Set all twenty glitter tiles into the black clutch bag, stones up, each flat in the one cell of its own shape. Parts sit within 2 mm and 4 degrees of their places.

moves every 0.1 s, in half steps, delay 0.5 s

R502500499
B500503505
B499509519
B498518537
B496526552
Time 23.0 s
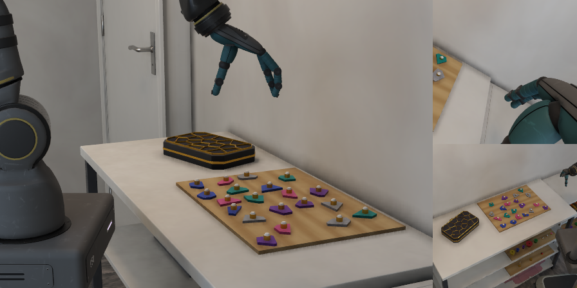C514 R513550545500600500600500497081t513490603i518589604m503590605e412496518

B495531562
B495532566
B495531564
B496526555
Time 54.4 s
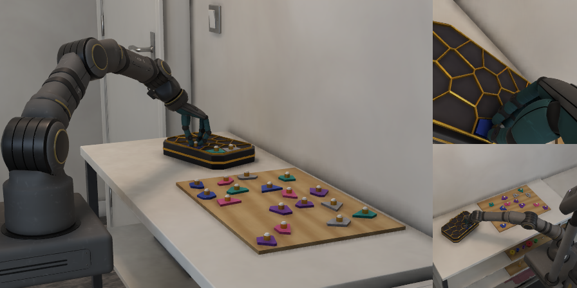C514 R486612708500600500594500535006t512530605i518547605m503550605e430548627

R502468496500498500500t500496499i500505500
R507458484500492500500m500501500
R514458466500484500500
R524466437500470500500
R531480411500458500500t501500500
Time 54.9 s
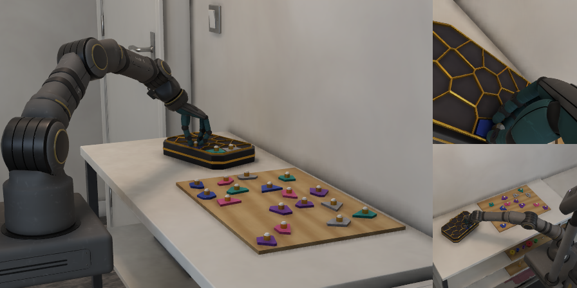C514 R486612708500600500594500535011t512527605i518549605m503552605e430547627

R539490383500446500500
R544498367498438501500t500501500
R546498360498434501500
R548498359500432500500
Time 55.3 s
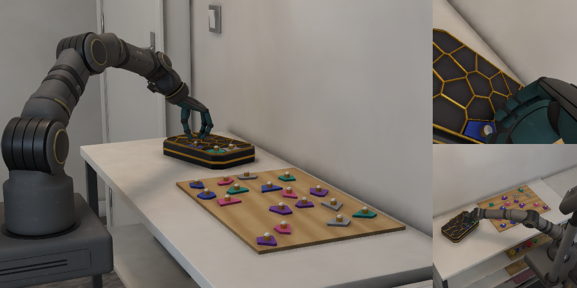C514 R487606705500600500592500540018t512524604i518554605m503554605e431540622

R549496360500432500500e563470374
R551498359500432500500e560484380
R551510359500432500500
R551524359501430502500
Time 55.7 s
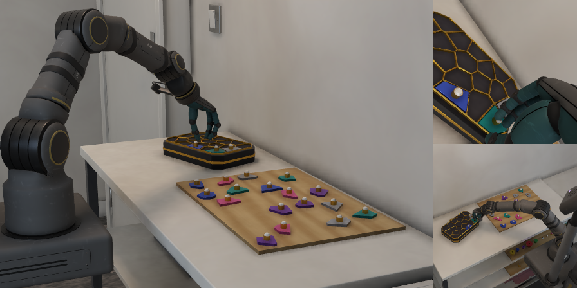C514 R494605687500600500575500566017t513524604i518554605m503554605e437527604

R548534369503434503500
R542536384503442503500
R534532411503456503500
R524526434501468502500
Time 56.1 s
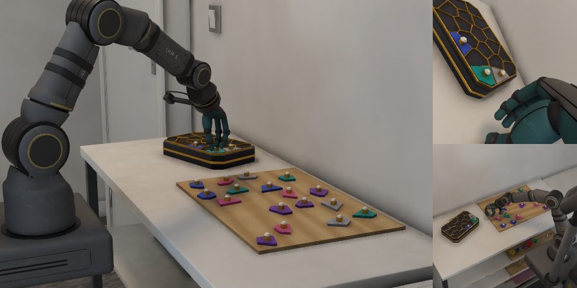C514 R502605664501600499545501589017t512525604i518554605m503554605e447523585

R515518462
R508510481500490500500
hold
hold
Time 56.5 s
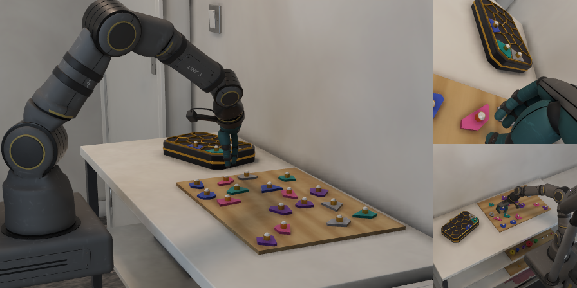C514 R509610643501600499511501599017t512525604i518554605m503554605e457528571

hold
R500512497
R500524497
R499532498
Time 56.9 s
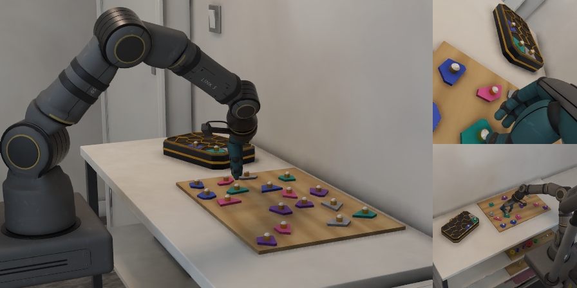C514 R511613636500600500500500600017t512525604i518554605m503554605e459530568

R500530500
R500524500
R500516500
hold
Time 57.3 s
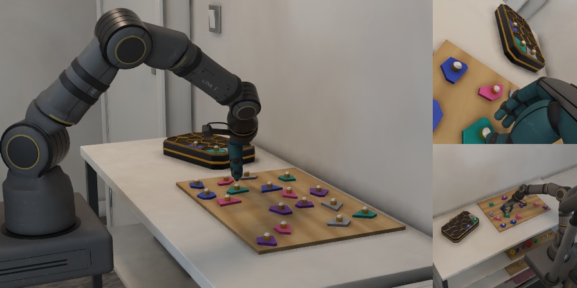C514 R511615636500600500500500600017t512525604i518554605m503554605e460531568

hold
hold
R502500499
hold
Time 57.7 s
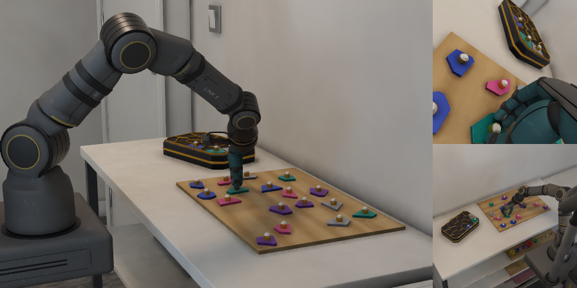C514 R511619636500600500500500600017t512525604i518554605m503554605e462532568

hold
Rt500504500i500496500m500495500
hold
Ri500496500m500495500
Rt500504500i500495500m500495500
Rm500495500
Rt500499500i501500500m500495500
Rt501503499i500498499m500500499
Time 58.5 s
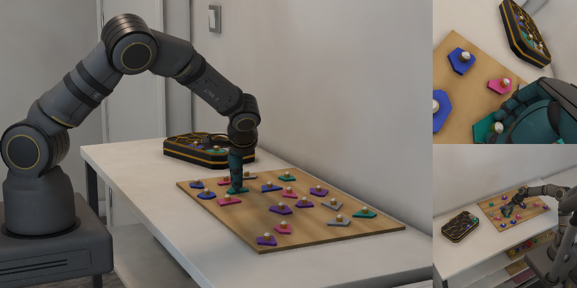C514 R511620636500600500500500600014t512526604i518552605m503552605e462533568

Rt501508497i500496498m500500498
R499494498t501508498i499497499m500501499
R500484500t500505499m500499500
R498470507
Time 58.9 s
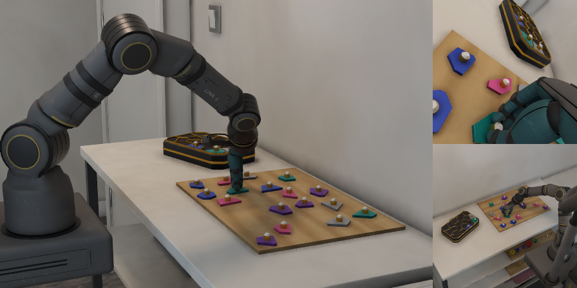C514 R511620636500600500500500600008t512528605i518549606m503547606e462533568

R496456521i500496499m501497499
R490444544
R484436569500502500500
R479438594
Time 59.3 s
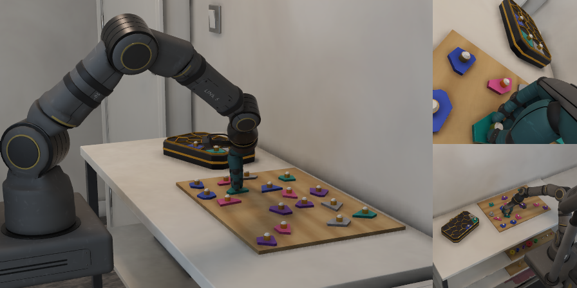C514 R511619636500600500500500600007t513529604i518549605m503548605e462532568

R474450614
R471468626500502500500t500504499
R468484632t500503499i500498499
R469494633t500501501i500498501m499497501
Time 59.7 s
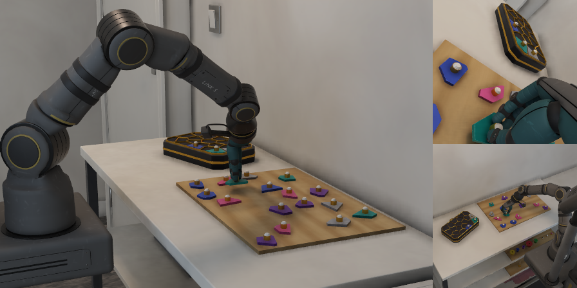C514 R510612640500600500500500600007t513529604i518548605m504548605e459529571

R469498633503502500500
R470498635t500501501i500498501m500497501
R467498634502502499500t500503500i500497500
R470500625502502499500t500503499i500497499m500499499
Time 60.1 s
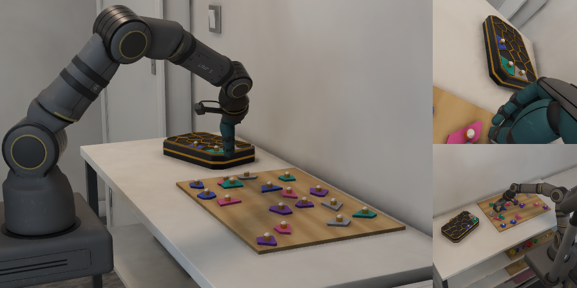C514 R506605659500600499501501600000t513533603i518545604m504545604e458530582

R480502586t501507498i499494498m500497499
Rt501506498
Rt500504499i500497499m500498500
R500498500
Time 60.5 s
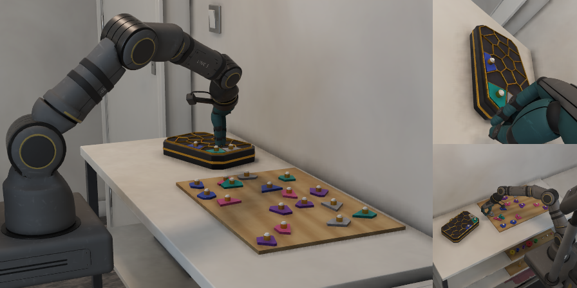C514 R501604681499600500502500600000t513534604i518544606m503543605e460537596

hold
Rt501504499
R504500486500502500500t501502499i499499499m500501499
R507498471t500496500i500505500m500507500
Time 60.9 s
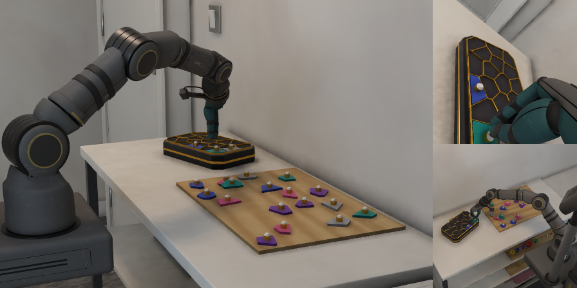C514 R497605695500600500502500600000t513535604i517543606m503541605e459542604

R513498443500506500500t500491500i500512501m500513501
R520498417500508500500t500490500i500511500m500512500
R526498392500512500500m500508500
R531498372500514500500
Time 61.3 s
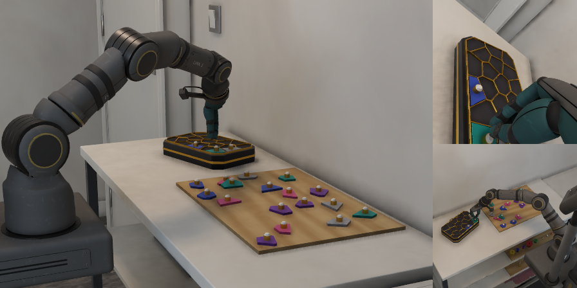C514 R497604695500600500502500600000t512535604i518543605m503541605e459541603

R533506360498516501500i500501500
R535516353498516501500
R533526363498514501500
R527532378498514501500
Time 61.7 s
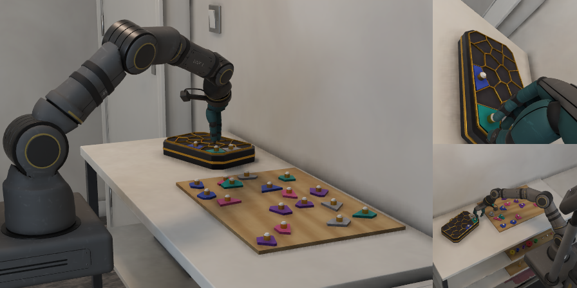C514 R500604683501600500507500600015t512526604i518553605m503553605e458535595

R521532406
R514528432500508500500
R510520458
hold
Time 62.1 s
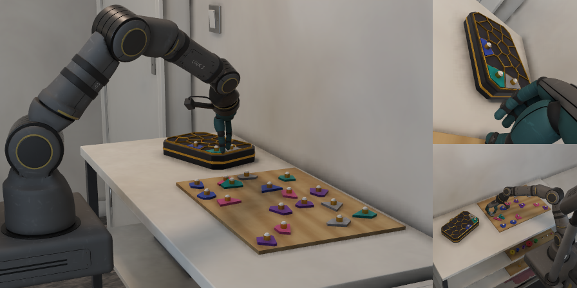C514 R506606660500600500516500599017t513525604i518554605m503554605e456528581

hold
hold
hold
R502504499
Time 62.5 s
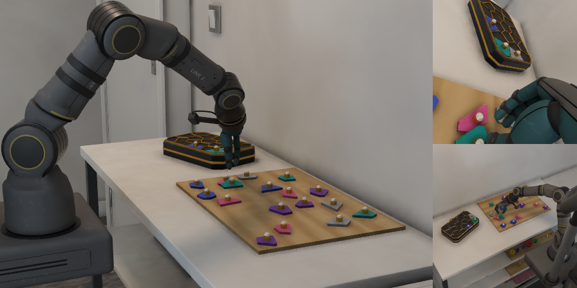C514 R509611647500600500521499598017t513525604i518554605m503554605e456527574

R500510497498500501500
R500522497
R500530497
R500534497
R502532499
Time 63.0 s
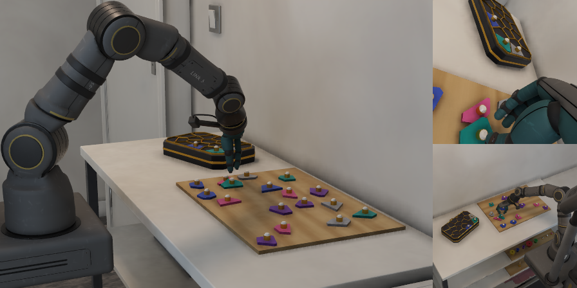C514 R509612646500600500521500598017t513525604i518554605m503554605e456527574

R500526500
R500520500
hold
hold
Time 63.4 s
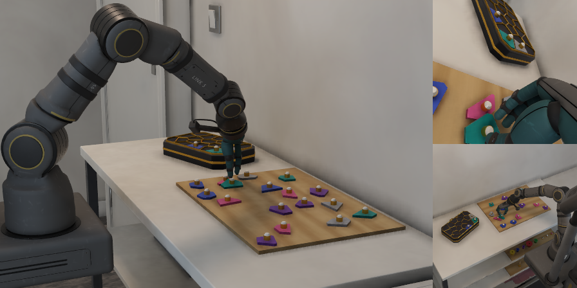C514 R509616646500600500521500598017t513525604i518554605m503554605e458529574

hold
R499480498i500502501
R500452500
R501448502
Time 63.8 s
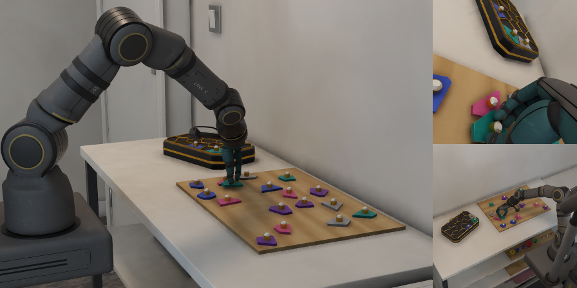C514 R509619646500600500521500598017t513525604i518553605m503554605e459530574

R498462501500500500500
hold
hold
hold
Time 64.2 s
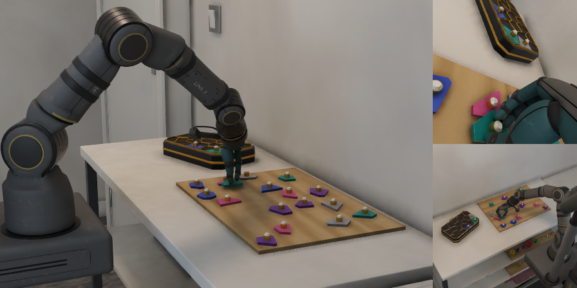C514 R509616646500600500521500598018t513524604i518554606m503554605e458529574

hold
R502506496510500502500
R504512492519500505500
R503518487526500507500
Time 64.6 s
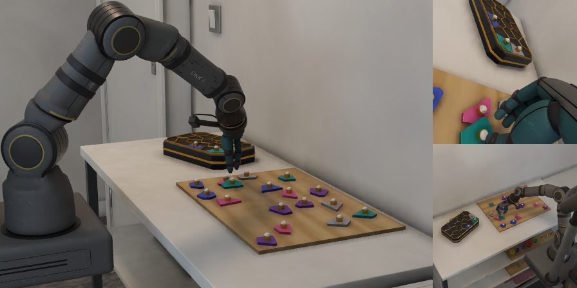C514 R509612646500600500521500598018t513524604i518555606m503554605e456527574

R503518487525500508500
R501520494518500506500
R502522499510500502500
R500522503
R500522503
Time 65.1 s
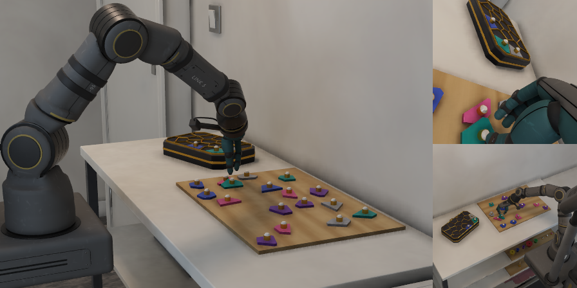C514 R509613646498600508521493598018t513524604i518555606m503554605e458529570

R500516503
R498512501
hold
hold
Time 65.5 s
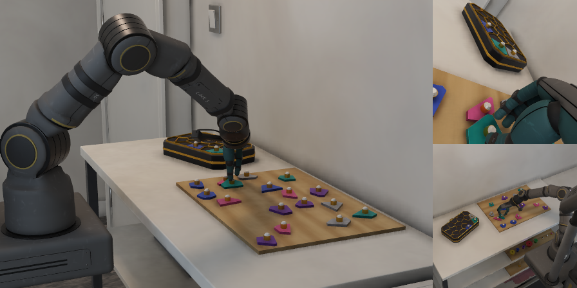C514 R509617645495599516521486597018t513524604i518555606m503554605e462533565

Ri500499499
hold
hold
hold
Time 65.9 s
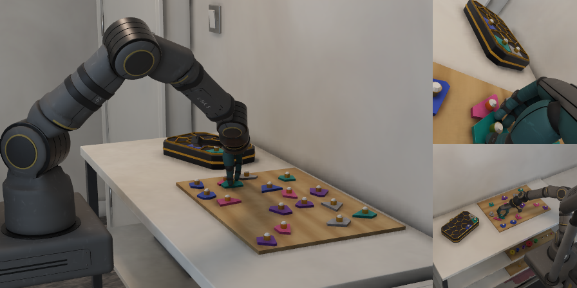C514 R509619646496599516521486597018t513524604i518555606m503554605e463534565

hold
Rt500504500i500497500m500495500
hold
Rm500495500
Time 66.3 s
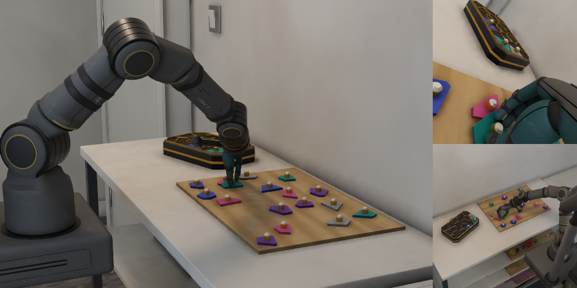C514 R509619646496599516521485597017t512524604i518554605m503554605e463534565

Rt500504500i500497500m500495500
Rt500500501m500495500
Rt500499500i500497501m500495500
Ri500497501m501500500
Ri500496500
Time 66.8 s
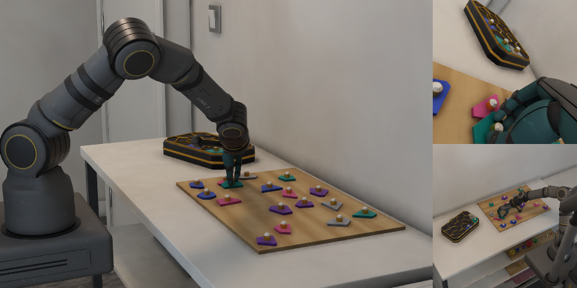C514 R509619646496599516521486597011t513527604i518552605m503550605e463534565

Ri500495500
Rt500506499i500497499m500496499
Rt501510498i500496498
Ri500497498
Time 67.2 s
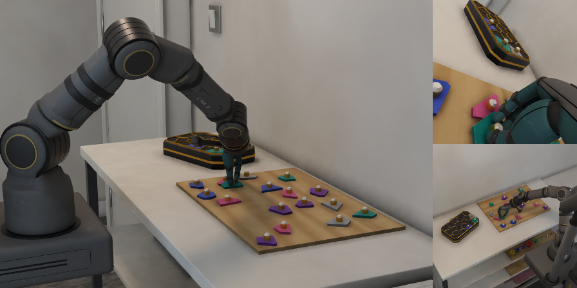C514 R509619646496599516521486597009t513526605i518549606m503547606e463534565

R502498499m500496499
R500488497i499496499
R500470497494500499500m500496498
R502446499487500497500t500505499i500497499
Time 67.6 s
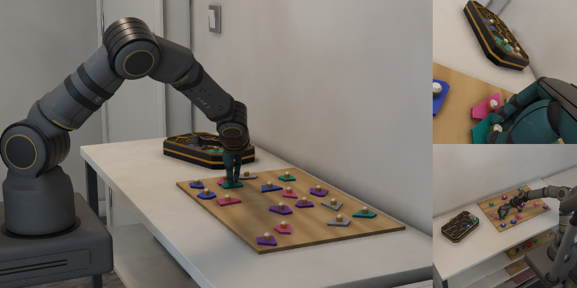C514 R509619646496599516521485597008t512526605i518547606m504547606e463534565

R501434502479500494500
R500436503475500492500m500497499
R500450503477500493500t500506498
hold
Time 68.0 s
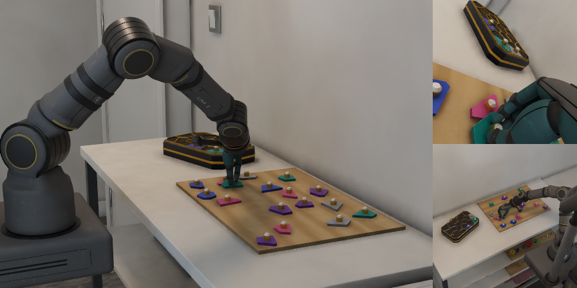C514 R509618646496599516521486597006t513528605i518547606m504546606e463534565

hold
R502496499
hold
hold
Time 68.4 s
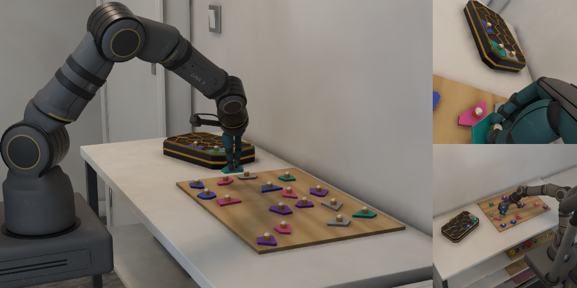C514 R509608645499600503521497598007t513527605i518547605m503546606e454526572

R496492514
R492486532500498500500
R487486560500496500500
R483492583500494500500
R476498607500492500500
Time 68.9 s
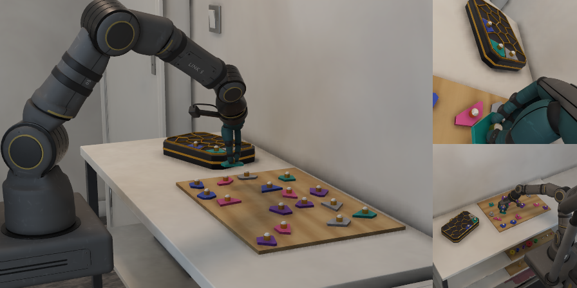C514 R509606645500600500521500598006t513528605i518547605m503546606e453525573

R470498625502490499500
R467500634502490499500
R467500637502490499500t499506498i499496499m501496498
R468500639500490500500t499507498
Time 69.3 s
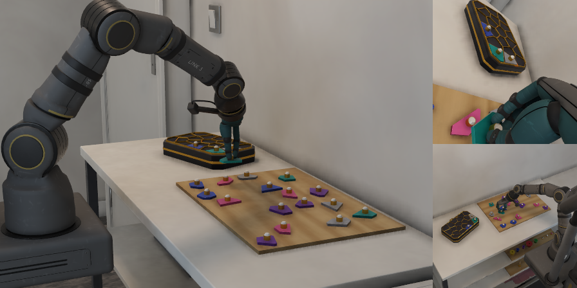C514 R508604651500600500519500598006t513528605i518547605m503546606e454526577

R469498636500490500500t499508498
R471500624502492499500
R475504605502494499500
R482510579503496500500m500496498
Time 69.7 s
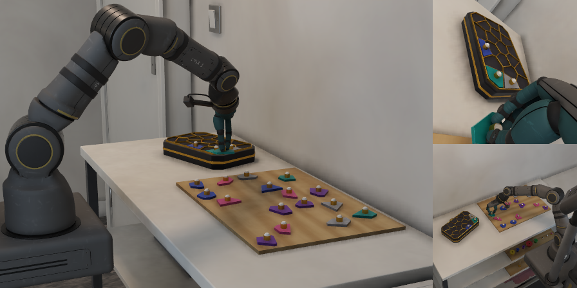C514 R503604672500600500514500599006t513528604i518547605m503546606e457531589

R487512554503496500500
R493512529
R497506513
hold
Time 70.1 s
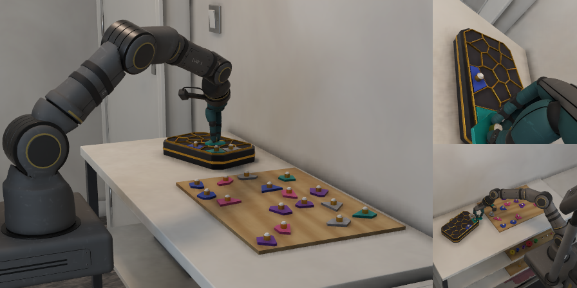C514 R498604694500600499509501600006t512528605i518547606m504546606e458541604

hold
hold
hold
hold
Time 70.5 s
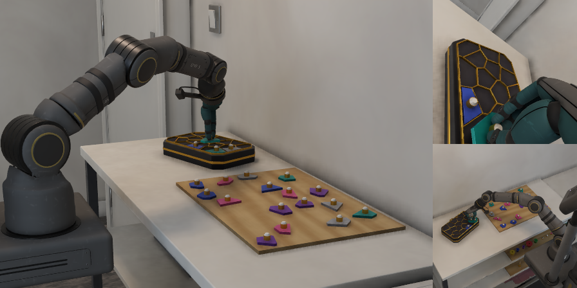C514 R495607703500600500507500600006t512528605i518547606m504546606e458546610

R502496496
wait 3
R502508499500504500500
R501516502500508500500
R501522502500510500500
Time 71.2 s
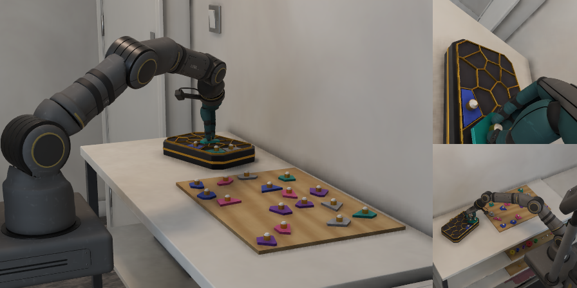C514 R495606703500600500507500600006t512528605i518547606m504546606e458546610

R500522500
R500520500
R502516499
R502510499
R500506497
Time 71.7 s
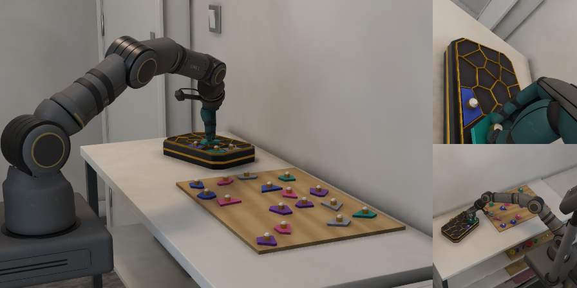C514 R496608703500600500509500600006t512528605i518547606m504546606e457546610

hold
hold
R502500499
hold
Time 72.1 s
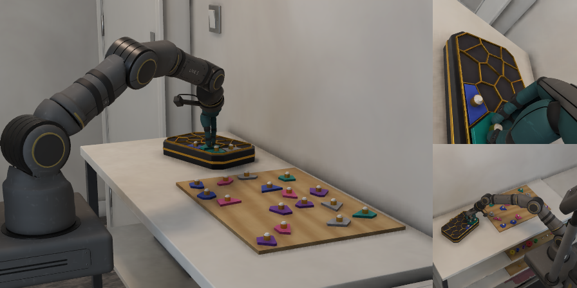C514 R496611703500600500511500599006t512528605i518547606m504546606e458547610

hold
hold
Rt500504499i500498499m500498499
R499498498t500501500i500499500m500499500
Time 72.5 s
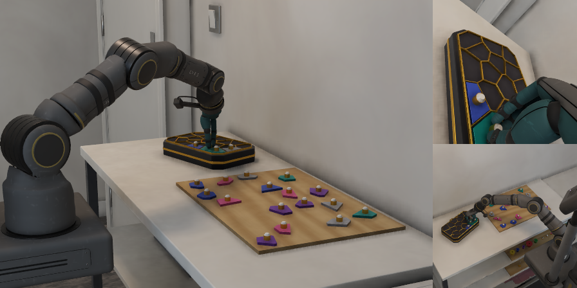C514 R496612703500600500511500599006t512528605i518547606m504546606e458547610

Rt500499500i500501500m500501500
Rt500498500i500502500m500502500
R502498499t500498500i500503500m500503500
R502496499t500497500i500503500m500503500
R502482499t500496500i500506500m500507500
R499468496500498500500t500498500
R499456483500490500500t500501500i500503500
R498458466500480500500
R495468440500462500500
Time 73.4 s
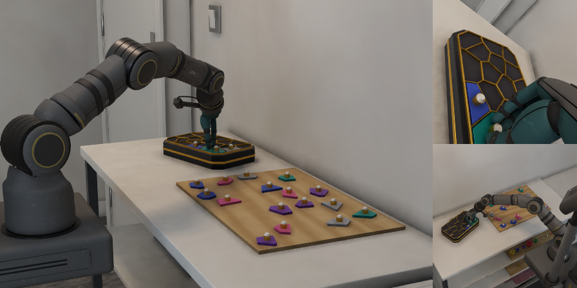C514 R496612703500600500511500599012t512525605i518550606m504549606e458547610

R492482417500446500500
R487490392500430500500
R486496375500418500500
R483496365498412501500
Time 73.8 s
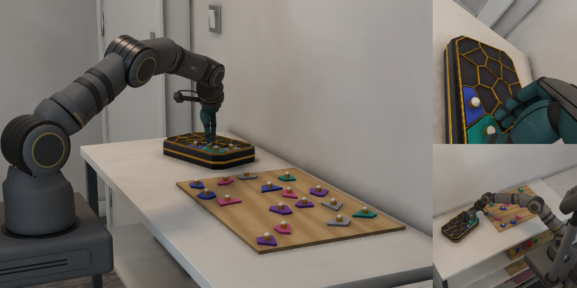C514 R495606701500600500507500600018t512524605i518554606m504555606e458545608

R483502362498408501500
R482514360500408503500
R483530362500408503500
R485540373500416503500
